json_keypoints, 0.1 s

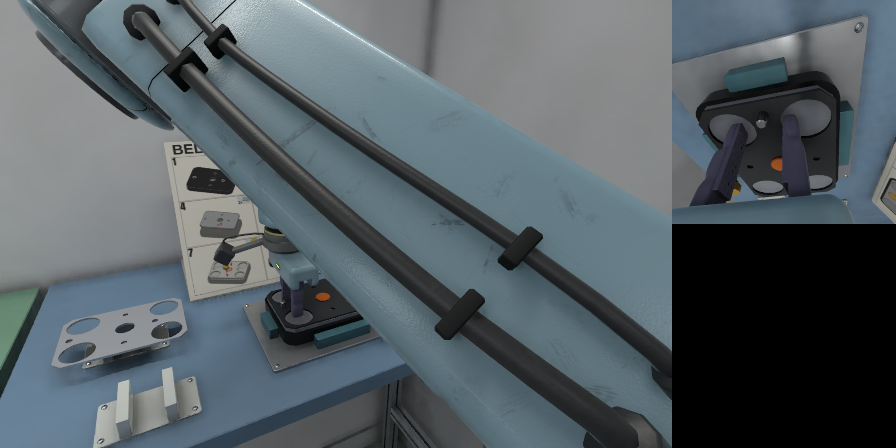R 625 3 48, -1 0 -100, 100 0 -1, 34. Base. Camera 135 170 361, 83 -43 -34, -46 -89 1
{"arm": {"points": [625.3, 2.2, 168.4, 597.4, 2.8, 48.6, 651.8, 2.5, 48.3]}, "base": [0.0, 0.0, 0.000]}

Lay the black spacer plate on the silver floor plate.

{"arm": {"points": [625.8, 3.2, 170.9, 598.0, 3.3, 51.1, 652.3, 4.0, 50.8]}, "base": [0.0, 0.2, 0.000]}
